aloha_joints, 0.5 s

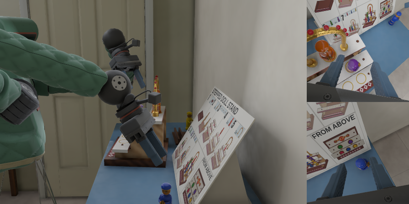R joints 41 136 -56 124 -91 41 47, 410 -800 166, 44 -34 -83, -61 -80 0, 44. L joints 88 -10 -63 106 -111 89 40, 488 -421 283, 21 -58 -79, -94 -34 0, 50. Torso joints 455. Camera 119 -1446 468, 38 90 -22, 92 -39 -1
[1.533, -0.168, -1.095, 1.842, -1.936, 1.549, 0.692, 0.45, 0.707, 2.368, -0.978, 2.171, -1.584, 0.718, 0.829, 0.40, 0.455]

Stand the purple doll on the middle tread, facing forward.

[1.614, -0.209, -1.167, 1.878, -2.096, 1.658, 1.111, 0.45, 0.708, 2.370, -0.972, 2.170, -1.576, 0.723, 0.823, 0.40, 0.451]
